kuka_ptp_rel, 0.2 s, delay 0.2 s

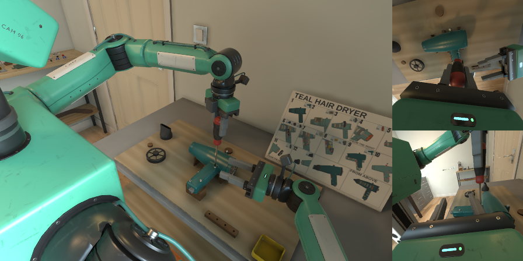R joints 33 60 -42 110 153 -63 95, 471 -175 176, -17 99 0, 99 17 -1, 56. L joints 104 6 -89 87 104 -93 -120, 534 -92 247, -1 0 -100, -36 -93 1, 29. Torso joints 572. Base. Camera 39 -394 651, 64 51 -58, 63 -77 2

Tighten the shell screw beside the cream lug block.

R: PTP_REL {A1 0.12, A2 0.12, A3 0.09, A4 0.16, A5 0.10, A6 0.05, A7 0.18}
L: PTP_REL {A1 1.86, A2 0.23, A3 -1.95, A4 0.37, A5 1.95, A6 1.90, A7 24.33}
L: GRIP(0.1)
SET_torso({t1 -2.1})
